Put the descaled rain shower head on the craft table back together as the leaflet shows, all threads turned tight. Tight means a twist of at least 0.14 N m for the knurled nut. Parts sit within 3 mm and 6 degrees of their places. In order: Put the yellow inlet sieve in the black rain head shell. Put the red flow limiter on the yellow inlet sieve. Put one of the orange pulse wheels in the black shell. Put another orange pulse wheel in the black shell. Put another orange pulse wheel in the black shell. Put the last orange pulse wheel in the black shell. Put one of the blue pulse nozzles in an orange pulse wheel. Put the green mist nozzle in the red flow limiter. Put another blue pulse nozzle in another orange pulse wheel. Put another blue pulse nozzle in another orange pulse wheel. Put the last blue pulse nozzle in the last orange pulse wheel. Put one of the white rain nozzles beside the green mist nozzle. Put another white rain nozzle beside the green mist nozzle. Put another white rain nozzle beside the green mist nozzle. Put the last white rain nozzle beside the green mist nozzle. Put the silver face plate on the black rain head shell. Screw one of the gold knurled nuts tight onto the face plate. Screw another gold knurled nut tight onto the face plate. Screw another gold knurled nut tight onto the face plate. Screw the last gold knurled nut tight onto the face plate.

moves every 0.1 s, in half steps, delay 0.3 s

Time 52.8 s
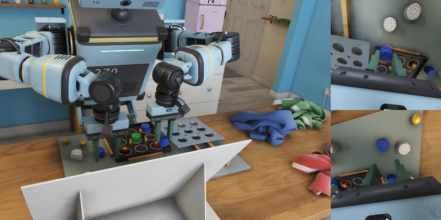C526 R472623416500600501409501459046e396562436 L509624449501600499409500459031e562557503

L496504505
R500500500
hold
hold
L500502500
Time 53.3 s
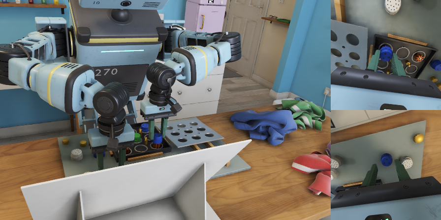C526 R476626409500600500409500458046e404565436 L506627455500600500409500459031e563557504

L499504502
L501508503
L502510501
L500510500
L500510500
L500510500
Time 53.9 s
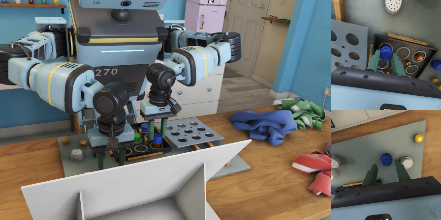C526 R476626409500600500409500459046e404565436 L506628455500600500409500459031e563557504

L500510500
L500510500
L500510500
L500510500
L500510500
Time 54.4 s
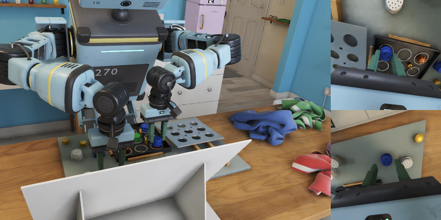C526 R476626409500600500409500459046e404565436 L506631456500600500409500459031e563559503

hold
hold
hold
R498510499
R495522498
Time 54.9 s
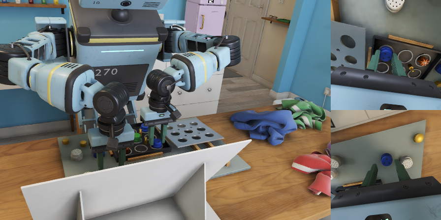C526 R476626409500600500409500459046e404565436 L506633456500600500409500459031e563560503

R495526498
R498522499
R500516500
R500510500
R501504498
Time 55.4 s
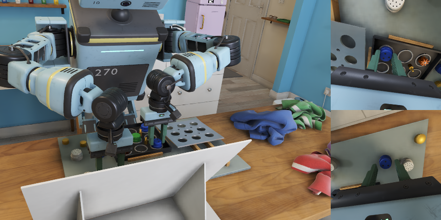C526 R475630409500600500409500459046e404566436 L506633456500600500409500459031e563560503

hold
hold
R500500500500500500474 L500500500500498500510
L500500500500498500509
L500500500500500500500
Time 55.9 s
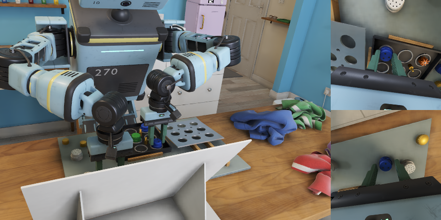C526 R475632408500600500409500459046e404568436 L506633456500600500409500459031e563560503

hold
R499498502 L500498500
R502486505 L500486500
R502472514 L505468498
R507460543e493470501 L521442496
R512458571 L539424496
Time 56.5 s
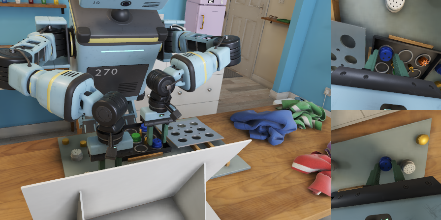C526 R475632409500600500409500459031e404568436 L506633456500600500409500459040e563560503

R518464593 L565426492e529462533
R518482602 L584444487e536476538
R516496601 L596468486e539492539
R515506594 L592490486e534502532
R511514568 L568510491
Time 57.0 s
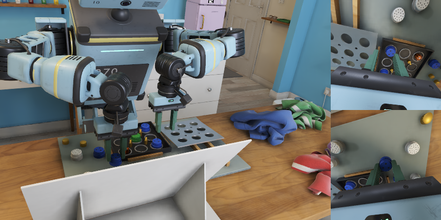C526 R477623423500600500409500459031e402561436 L514618454500600500409500459040e568553508

R506520540 L538518493
R502514516 L515514496
hold
hold
hold
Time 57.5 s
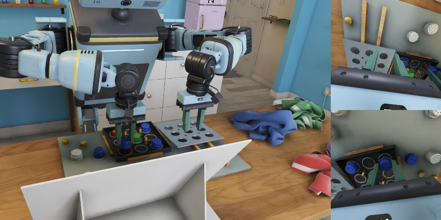C526 R480624443500600500409500459031e405561436 L533615451500600500409500459040e576553516

R501502498 L500500500
R501504498
R501506498
R500508500
R500510500
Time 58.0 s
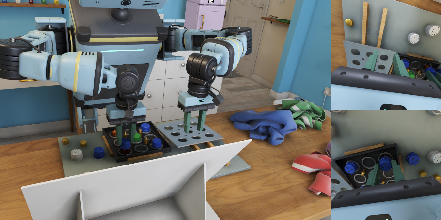C526 R481625444500600500409500459031e405561436 L535616451500600500409500459040e576554516

R500510500
R500510500
R500508500
R500510500
R500510500
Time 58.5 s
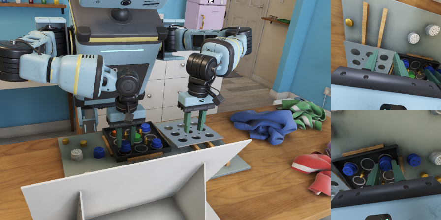C526 R481628444500600500409500459031e405562436 L535616451500600500409500459040e576554516

R500510500
R500510500
R500508500
hold
hold
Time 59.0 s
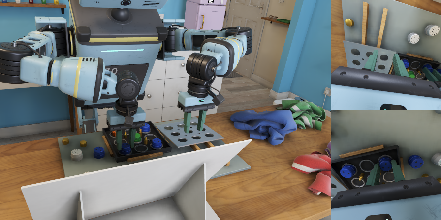C526 R481630444500600500409500459031e405564436 L535616451500600500409500459040e576554516

R500502500500500500510
hold
hold
hold
R498492499 L494500493
R496480500 L487502481
